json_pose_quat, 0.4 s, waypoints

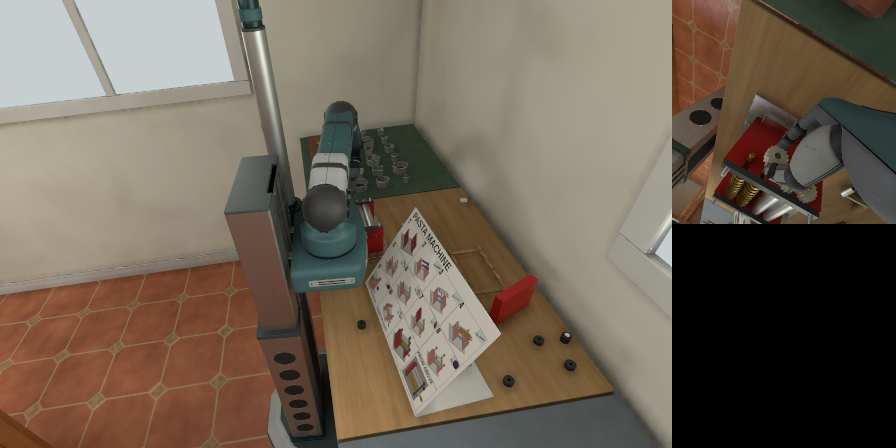R 120 403 96, -19 -98 -5, 1 5 -100, 11, tips 16 29 124, 16 64 125, 7 45 63. Base. Camera 89 -711 865, -1 78 -62, 100 -5 -8
{"arm": {"position": [0.120, 0.403, 0.096], "rotation": [0.064, -0.068, -0.722, 0.685], "gripper": 0.011, "thumb": [0.016, 0.029, 0.124], "index": [0.016, 0.064, 0.125], "middle": [0.007, 0.045, 0.063]}, "base": [0.000, 0.000, 0.000]}

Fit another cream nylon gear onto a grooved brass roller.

{"arm": {"position": [0.120, 0.402, 0.095], "rotation": [0.064, -0.064, -0.719, 0.689], "gripper": 0.000, "thumb": [0.018, 0.046, 0.118], "index": [0.018, 0.047, 0.118], "middle": [0.007, 0.045, 0.062]}}
